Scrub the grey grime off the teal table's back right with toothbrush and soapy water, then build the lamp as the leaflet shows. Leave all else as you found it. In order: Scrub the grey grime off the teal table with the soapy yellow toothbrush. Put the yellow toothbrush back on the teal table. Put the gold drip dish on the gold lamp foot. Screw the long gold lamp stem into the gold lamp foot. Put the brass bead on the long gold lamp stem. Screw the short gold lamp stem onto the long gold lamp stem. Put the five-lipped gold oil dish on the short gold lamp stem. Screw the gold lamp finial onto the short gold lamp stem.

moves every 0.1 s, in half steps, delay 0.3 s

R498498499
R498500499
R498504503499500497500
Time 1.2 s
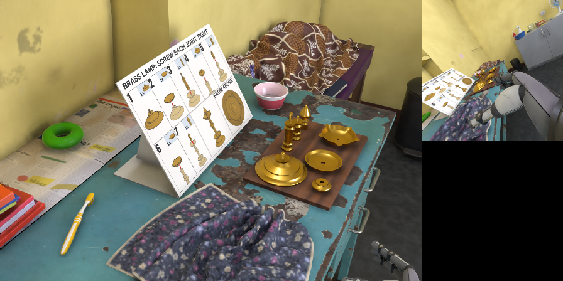C533 R566650388427513567568499574081t513490603i518589604m503590605r489590602e641608357

R498510510497500493500e492494511
R497516518497502491500e484492523
R498522528495502487500e480484532
R497526539493504483500e473480539
R497530549490504479500e465474546
R496530558490506476500e453470553
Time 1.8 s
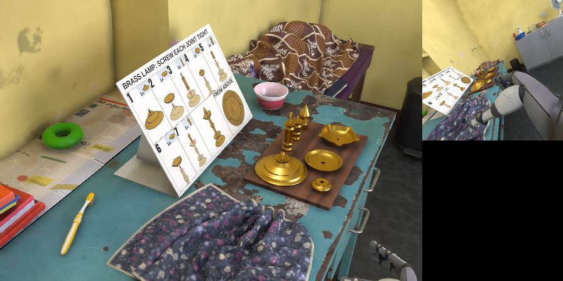C533 R566652391428516567568498573081t513490603i518589604m503590605r489590602e640607359

R496528568491510474500e447466556
R499526575491516472500e438462557
R503520583492520470500e430460556
R507514588493526468500e425458552
R512506591493532468500e421458547
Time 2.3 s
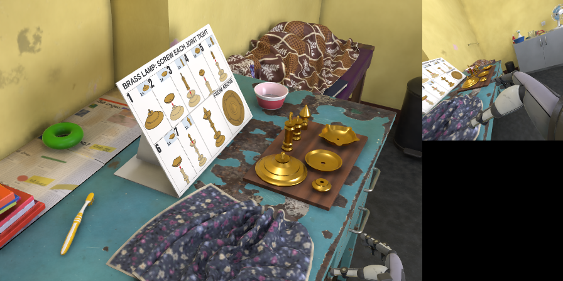C533 R566659403435533569570491570081t513490603i518589604m503590605r489590602e632601369

R522500591491540467500e421458540
R539494588491550467500e426458533
R549486580490558469500e427460527
R553478571489562473500e427462520
R547470559490564479500e427462517
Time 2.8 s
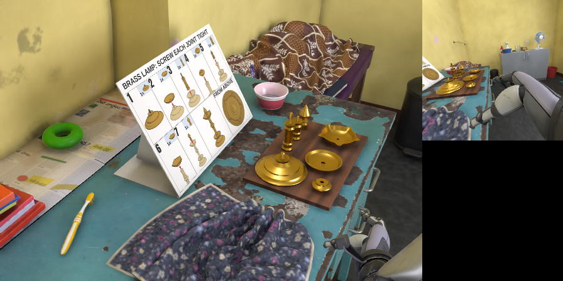C533 R570662423462550578581477554081t513490603i518589604m503590605r489590602e616592380

R536462547490566486500e425462514
R523456533490568493500e424462508
R509454518487568501500e423464505
R494454505487566508500e424466501
R476456493487564515500e423464495
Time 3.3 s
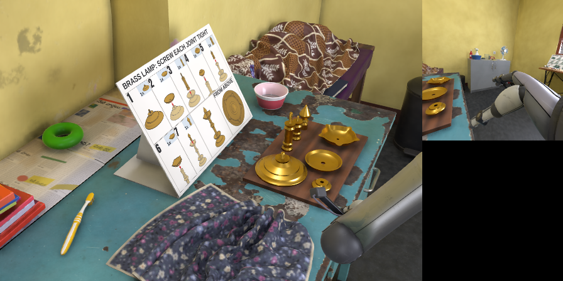C533 R581657438509558581592465515081t513490603i518589604m503590605r489590602e600584385

R457460482487560522500e427470493
R439462475486556527500e428472489
R425466467484550533500e436474487
R413468464483546535500e438474481
R405470458484540537500e439478482
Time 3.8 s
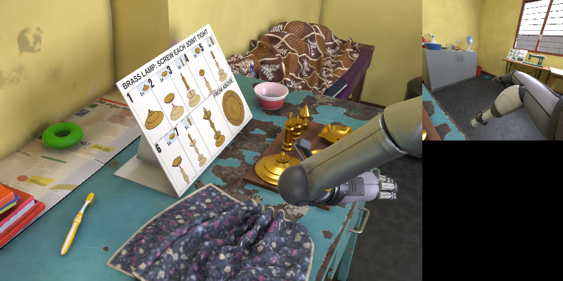C533 R578649438538568562592473473081t513490603i518589604m503590605r489590602e584576385

R400472458484534537500e443480480
R398472458483528539500e450482480
R401472460484524537500e458484480
R407474462486520534500e462488481
R416476463488516531500e467490484
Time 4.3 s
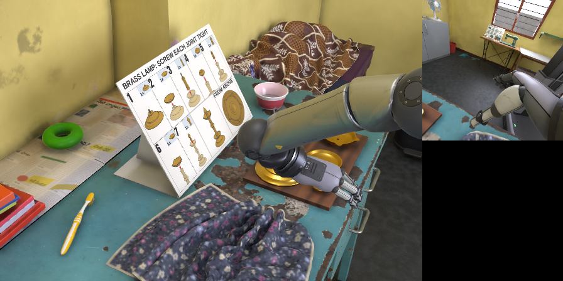C533 R558643429534585541584492446081t513490603i518589604m503590605r489590602e570571381

R428478470491514528500e475492487
R443482477493512524500e482494490
R457486485495508518500e486498493
R474492489495506514500e492500497
R486494493e494500498
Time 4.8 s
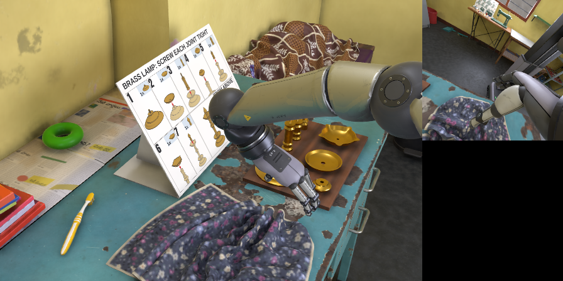C533 R538638422517594529576506435081t513490603i518589604m503590605r489590602e562568377

hold
hold
hold
R501498498
hold
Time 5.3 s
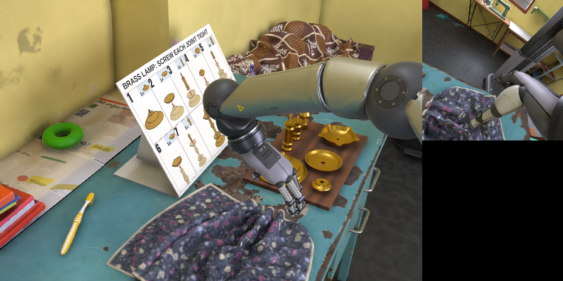C533 R533637420511596526573510432081t513490603i518589604m503590605r489590602e560567376

B500498502
B501492506
B501483512
B502475519
B503467525
B503460530
B504454535
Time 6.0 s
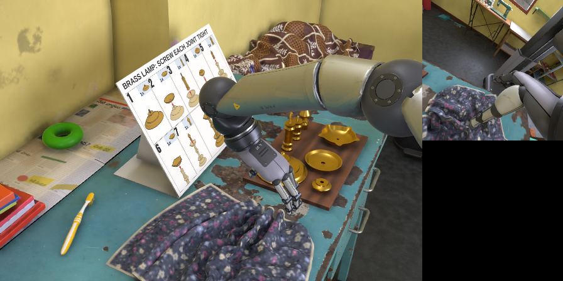C533 R531636422510596526574510434081t513490603i518589604m503590605r489590602e558567379

B505448540
B506442544
B506438547
B507435550
B508433552
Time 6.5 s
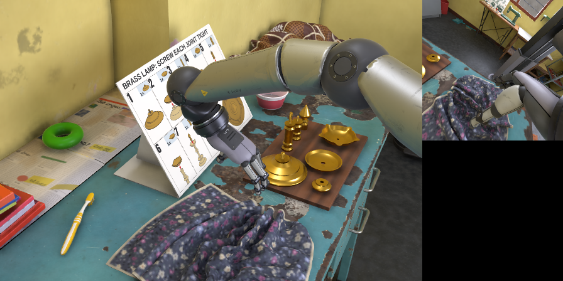C533 R516636435507596527582510443081t513490603i518589604m503590605r489590602e548567396

B508431553
B507430553
B507431553
B507433552
B507435550
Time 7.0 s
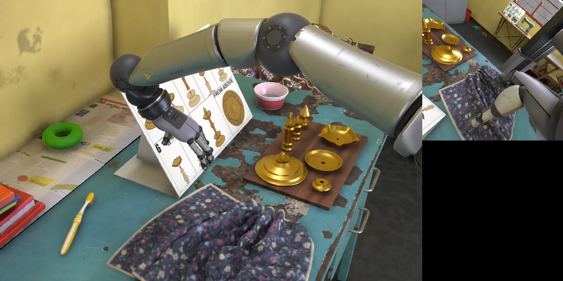C533 R489637452502596528591510460081t513490603i518589604m503590605r489590602e528567420

B507438547
B506443544
B505448540
B504454535
B503460530
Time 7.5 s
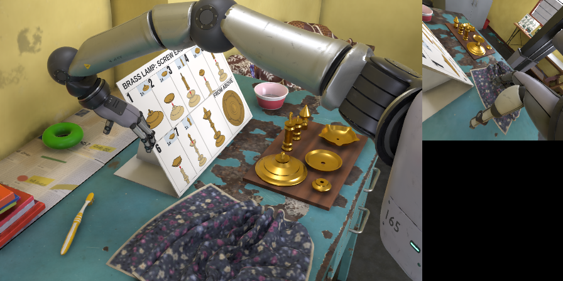C533 R458637464496596528597510478081t513490603i518589604m503590605r489590602e503567439

B503468525
B502475519
B501483513
B500492506
hold
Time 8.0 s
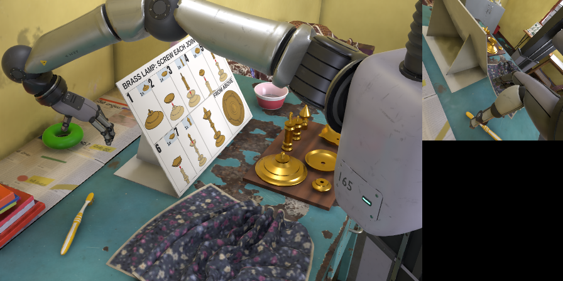C533 R437637469493596527599510491081t513490603i518589604m503590605r489590602e485567450

hold
hold
hold
hold
hold
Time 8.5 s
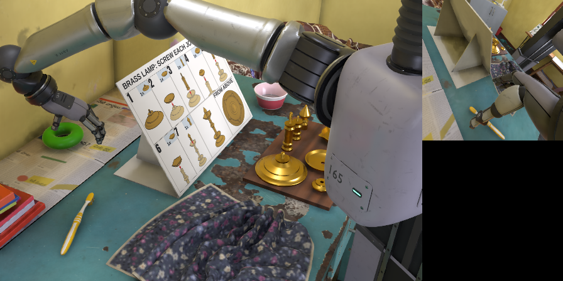C533 R433636469492596527599510493081t513490603i518589604m503590605r489590602e482567451

hold
hold
R502506499e500510500
R502520499e500524500
R502538499e500542500
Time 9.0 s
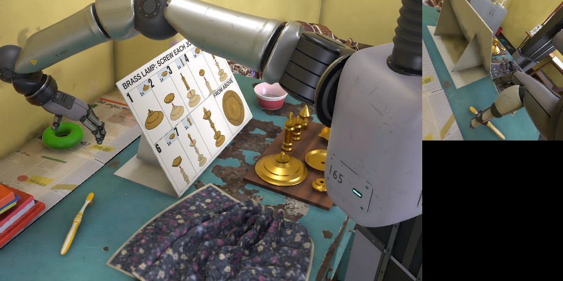C533 R433637469492596527599510493081t513490603i518589604m503590605r489590602e482567451

R502552499e500554500
R502564499e498562499
R501560498e498558499
R501550498e498550499
R504540499e500542500
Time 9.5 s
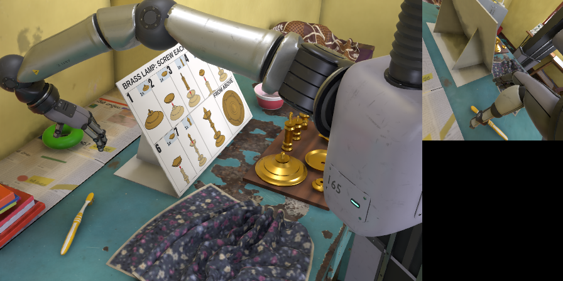C533 R433643469492596527599510493081t513490603i518589604m503590605r489590602e482573451

R504540499e500544500
R504544499e500550500
R502550499e500556500
R502552499e500556500
R502552499e500556500
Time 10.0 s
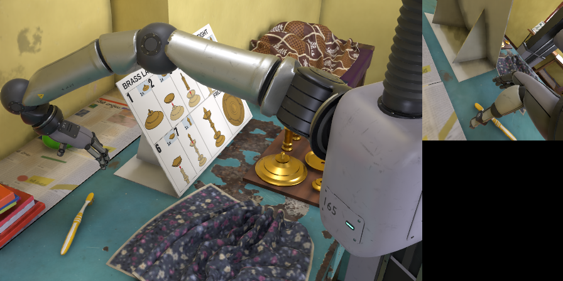C533 R433655469492596527599510493081t513490603i518589604m503590605r489590602e481584451

R502546499e500552500
R501532498e502542501
R501516498
hold
hold
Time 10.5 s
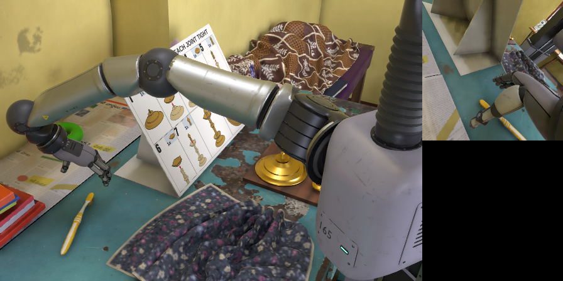C533 R433666469492596527599510493081t513490603i518589604m503590605r489590602e481596451

hold
R505522488501500496500t500508501i500492501m500492500r500492500
R506544479499500490500t500512501i500488501m500488500r500488500
R506558477499500490500t500512501i500487501m500488500r500488500
R504556484t500512500i500489500m500488500r500488500
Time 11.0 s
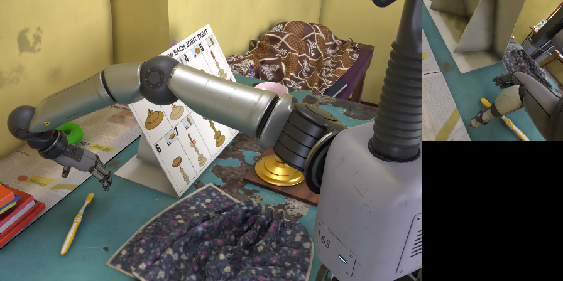C533 R433668469492596527599510493081t513490603i518589604m503590605r489590602e482599451

R504542491t500512500i500489500m500488500r500488500
R503526497t500512500i500490500m500488500r500488500
R503512497500500500500t500512500i500489500m500488500r500488500
R502506499t500503500i500498500m500499500r500494500
Rt501515497i500491498m500496499r500493500
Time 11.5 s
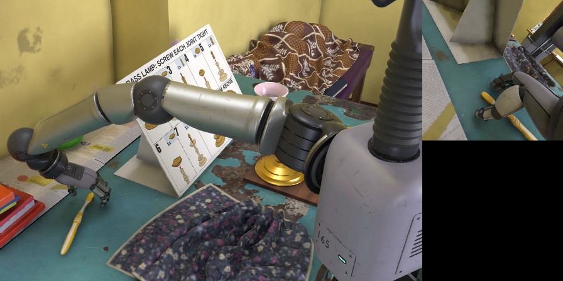C533 R434679466497596527600505493053t513506605i518571606m503572605r490572602e479607447

Rt502528491i500484496m500492498
Rt504536486i499479494m500488497
Rt503524490m500489498r499492500
R500502500t501509497i499489497m500494499r499490500
R500500500t501502500i500490498m500496500
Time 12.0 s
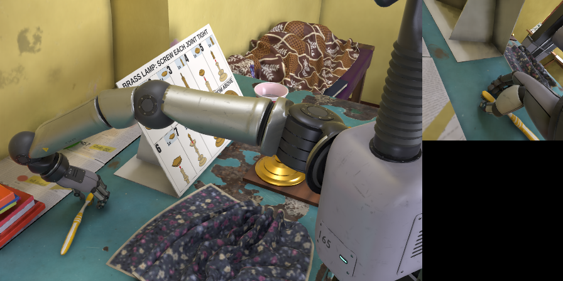C533 R435680465498596526600504493021t513526602i518557604m503562605r490563602e478608446

Rt501503499r500497501
Rt501507498i500490497m500495499r500497500
Rt501510497r500497500
hold
Rr500498500
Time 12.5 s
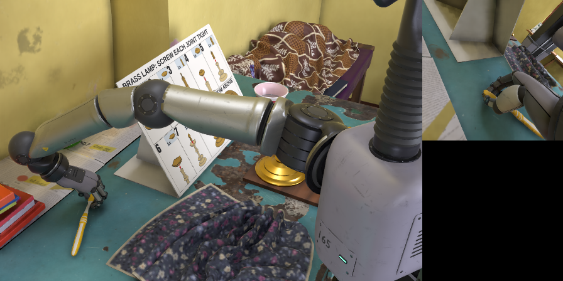C533 R435680465498596526600504493009t513533601i517553604m503555604r489553602e479608447

R500502500t502511496i500490497
hold
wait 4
R500478500
R503454497
R519428480t502512496r501497499
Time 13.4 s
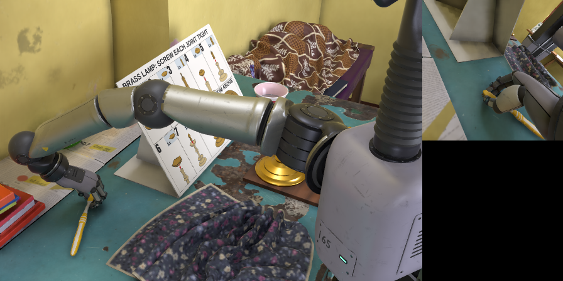C533 R434680465497596527600505493008t513533602i518552604m503554604r489550602e478608446

R541416461t500506498i499496499m500496500
R561418438i499495499
R563434438t499493504i500502502m500499502r500496501
R542462459t499493505i500501502m500498502
R520484482499500498500t500495504i501500502r499496500
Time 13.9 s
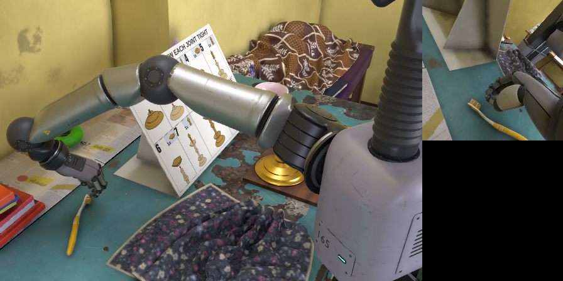C533 R438668461497596527600505493000t514539600i517547603m503549603r490548601e481598451

Rt500501502i500497501m500496501r500497500
Rt500504500i500495500m500495500
R501498498500500500500i500494500m500495500
R490504488497498503500t500501500i500497500
R473512472491496505500t500498500i500500499m500501500r500503500
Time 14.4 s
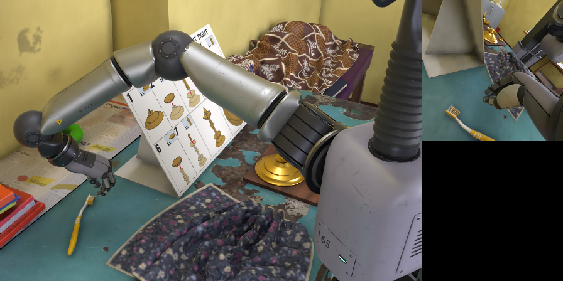C533 R445662455497596526600505493000t513534605i518547606m503546606r489543602e487588456

R453522453483494507500t500497499i500502499m500504499r500505500
R437528435476492511500t500497499i500504499m500505499
R437536427473490514500
R450542421471490515500i500503500
R470542432476492511500
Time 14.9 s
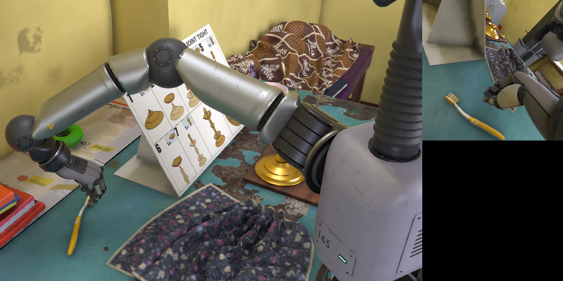C533 R439664449494598520600507495000t512533605i518544606m503545605r490546602e484590453

R486536446482494509500
R496522466487496506500
R501510481
R502502493
hold
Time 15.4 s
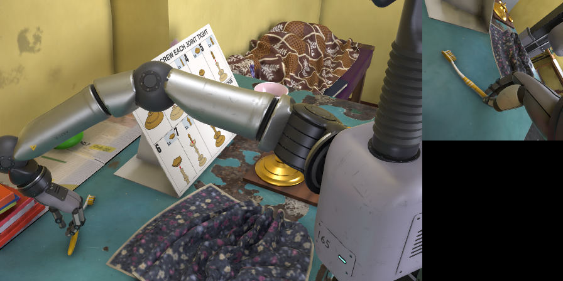C533 R430673434485599502599515499004t512532604i518548605m503548605r490547603e479598444

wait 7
R504496499
hold
hold
hold
R504506499
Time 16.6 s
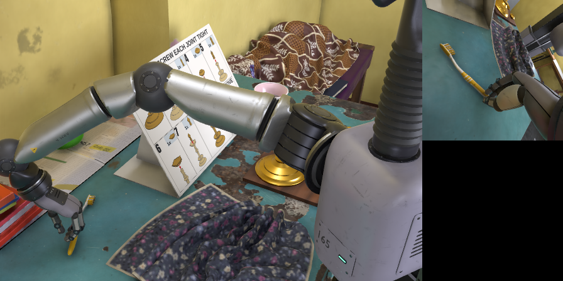C533 R430674433485599500599515500004t512532604i518548605m503548605r490547603e479598445

R506514498
R506518498
R504516499
R502510499
hold
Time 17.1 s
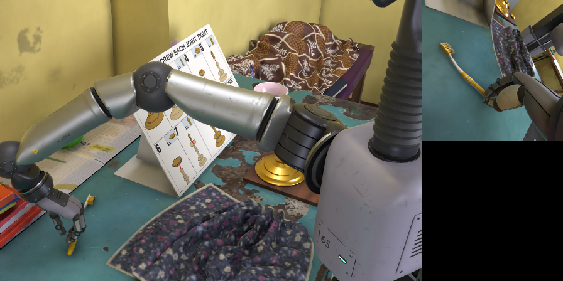C533 R430676433485599500599515500004t512532604i518548605m503548605r490547603e479599445

hold
hold
hold
Ri500502501
Ri500503501
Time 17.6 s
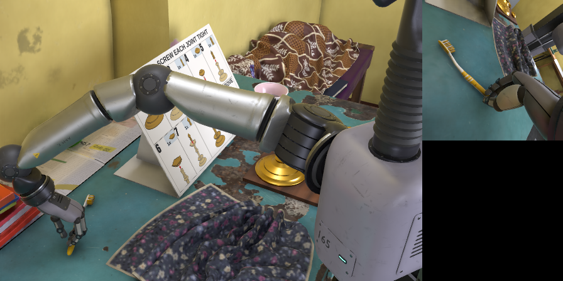C533 R430677433485599500599515500003t512532604i518546605m503548605r490548603e479600445

R502502499
Ri500504501
hold
Ri501505502
hold
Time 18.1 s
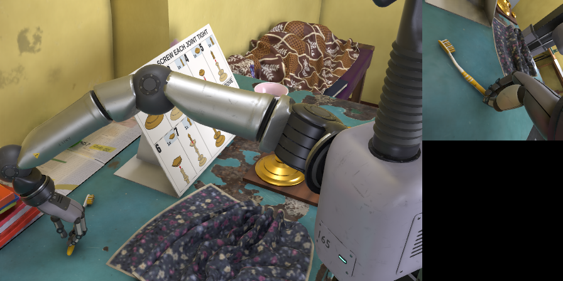C533 R430677433485599500599515500002t512532604i517545605m503548605r490547603e479600445

R504500499i501506502
hold
R508502500
R510502499i500507502
R513502500
R515504500
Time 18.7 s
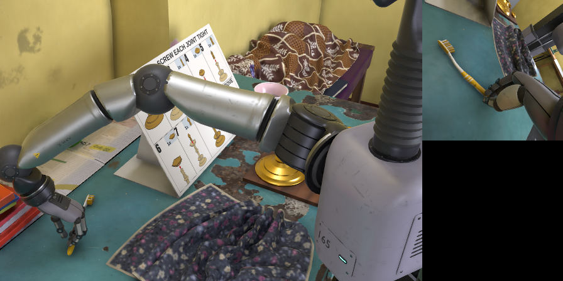C533 R431677433485599500599515500002t512532604i518546605m503547605r490547603e479600445

R515504500
R513506500
R511506501
hold
Ri500500499m500500501
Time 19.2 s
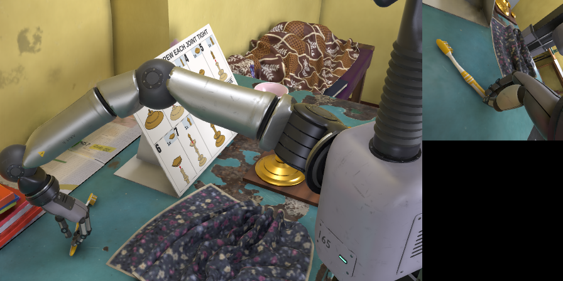C533 R433677433484599500599516500003t512532604i517548606m503547605r490547603e480598447

Ri500499499
R502500499i500498499m500501501
Ri500496499
hold
Rm500503502
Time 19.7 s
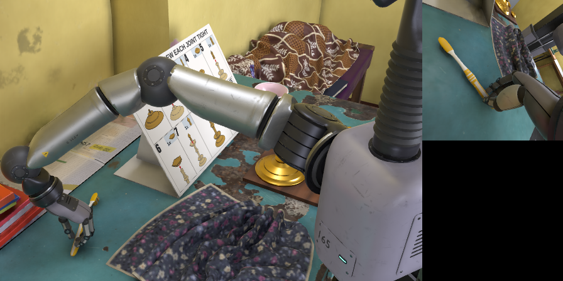C533 R434678433485599500599515500005t512532604i518552606m503546605r490548603e480597448

Ri500497500
Rm500504502
hold
R502500499i500497499m500505502
R504500499
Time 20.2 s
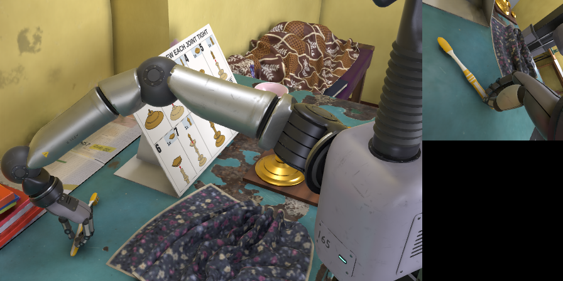C533 R434678433485599500599515500003t512532604i518549606m503545604r490548603e480597448

Rm500505502
R502498499
Rm500499500
R502494499m500497499
R502492499i500501500
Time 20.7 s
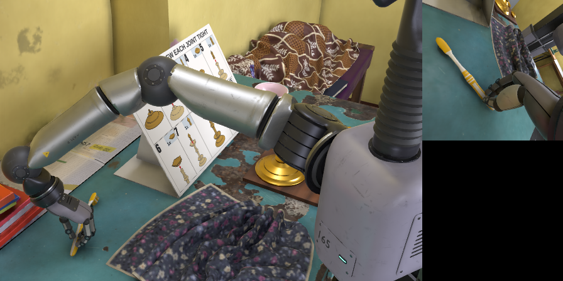C533 R435678433485599500599515500004t512532604i518546605m503550606r490548603e481597448

R502490499
R502484499
R501478504i500501500
R501470512
R501466518
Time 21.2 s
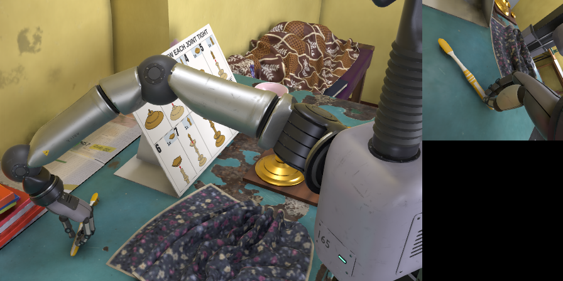C533 R435677433484599500599516500003t512532604i518546605m504548606r490547603e481597449

R503474516
hold
hold
hold
R504496522508500498500t500495500i500505500m500505499r500505500
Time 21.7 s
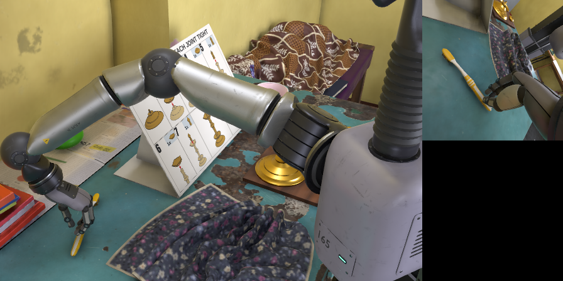C533 R435671436484599500599516500003t512532604i518547605m504548606r490548603e482594451

R505494546515502494500t500488500i500512500m500512499r500510499
R508490577521502488500m500511500
R509490595525502484500r500508500
R509490604528502483500
R510490599527502486500
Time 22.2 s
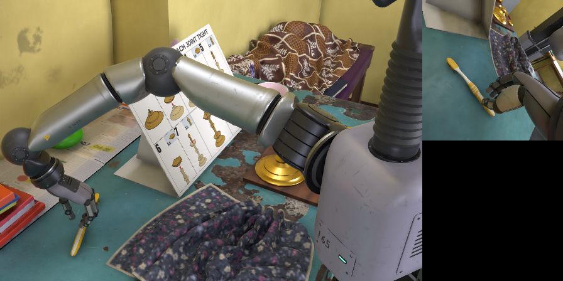C533 R435671441487599505599513500017t512525604i518554605m503555605r490554602e483594451

R509490581523500487500
R507492560518500491500
R504496534
hold
hold
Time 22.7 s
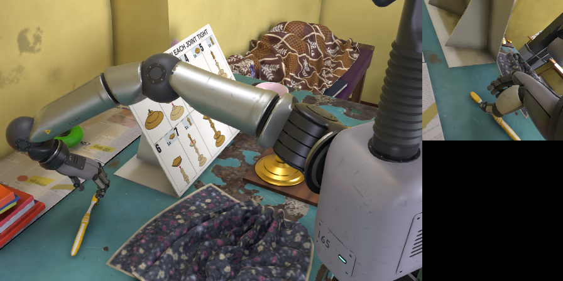C533 R437669462498597523600502500027t512520604i518559605m503559605r490559602e482597452

hold
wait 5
R503518497500502500500
R503538497500504500500
R503550497
R503548497500504500500
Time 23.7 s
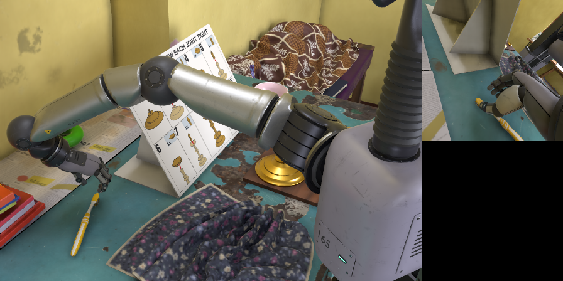C533 R437669465500597526600500500027t512520604i518559605m503559605r490559602e482599451

R502538499
R502526499
R502514499
hold
hold
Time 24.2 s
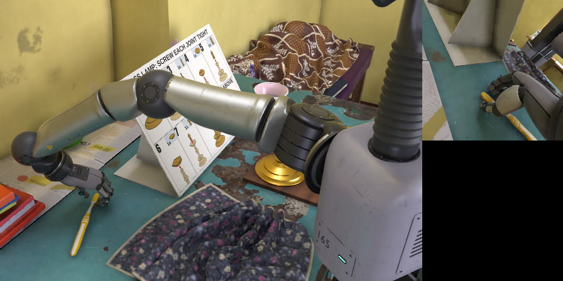C533 R438679465501597526600500498027t512520604i518559605m503559605r490559602e480605449

hold
Rt500504500i500496500m500495500r500495500
hold
Rm500495500r500495500
Rt500503501i500496501m500495500r500495500
Rt500503501m500495500r500495500
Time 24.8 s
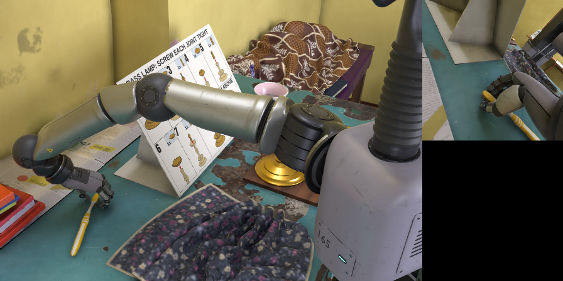C533 R438680465501597526600500498024t512521604i518557605m503557605r490557602e480606449

Rt500503500i500495500m500495500r500495500
Rt500505500i500493500m500495500r500495500
Rt500506500i500493500m500495500r500495500
Ri500494500m500499500r500495500
Rt500505499i499496499m500498499r500494500
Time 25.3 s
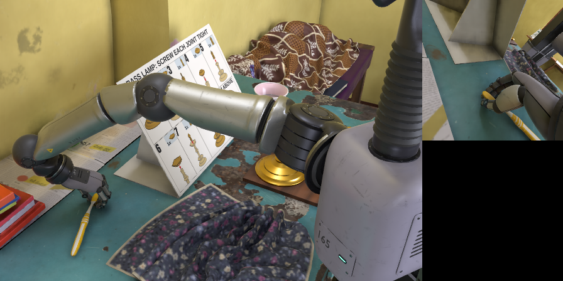C533 R438680465501597526600500498012t513526605i518552606m504550605r490550602e480606449

Rt501512496i499493497m500496498
Rt502519492i499489495m500494497
Rt502521491i499488495m500493497
Rt502521492i499486495m501492497r500497498
hold
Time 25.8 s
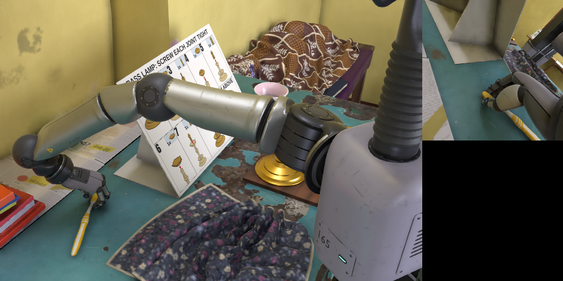C533 R438680465501597526600500498008t513528605i518548606m503548606r490543603e480606449

R501496498i500485494
R501480498r500499500
R503460497
R508438493
R520422482i497488495r501497499e521436521
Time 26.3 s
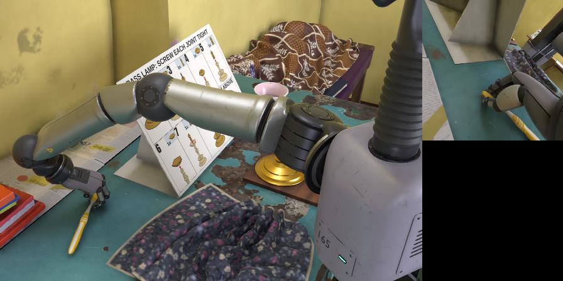C533 R438680465501597526600500498006t513528605i519547606m504547606r489541602e480606449

R542418457e531420528
R563422432500502500500
R581426414500504500500
R587428406
R589428403499506498500
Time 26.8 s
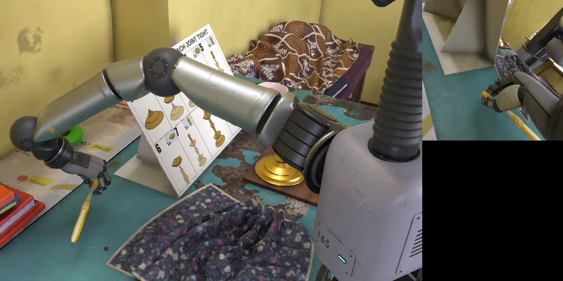C533 R442666460500597526600501498006t513528605i518547606m504547606r490541602e483595453

R587430406
R581434412499506498500
R573440421
R559452437
R543464454499502498500
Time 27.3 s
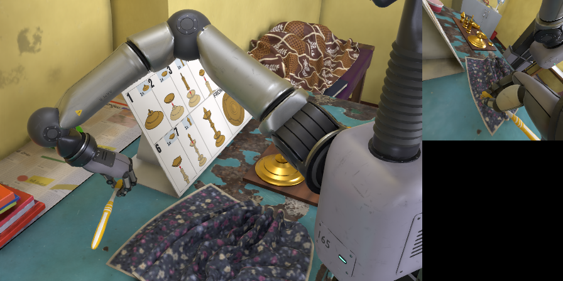C533 R460650440500597526600501495006t513528605i518547606m504547606r490541602e493580460

R524480474
hold
hold
R501498498
hold
